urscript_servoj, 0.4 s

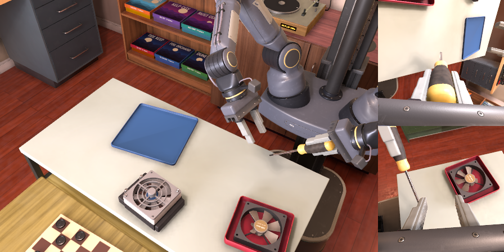R joints 32 23 42 97 3 55 -74, 483 -124 235, 14 63 -77, 98 -21 0, 46. L joints -9 20 -1 109 36 52 -14, 420 32 209, 1 -73 -68, 1 -68 73, 31. Torso joints 500. Base. Camera 1164 60 963, -60 -36 -72, -51 86 0
servoj([0.5577, 0.4049, 0.7377, 1.6894, 0.0531, 0.9609, -1.2982]) # right
rq_move(149) # right
servoj([-0.1538, 0.3543, -0.0186, 1.9008, 0.6207, 0.9075, -0.2504]) # left
rq_move(184) # left
set_torso([0.500])
set_base([0.000, 0.000, 0.0000])

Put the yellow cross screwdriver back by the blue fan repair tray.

servoj([0.3974, 0.4118, 0.8030, 1.8031, 0.0459, 0.9182, -1.2470]) # right
servoj([-0.1532, 0.3549, -0.0185, 1.8997, 0.6218, 0.9081, -0.2510]) # left
rq_move(217) # left
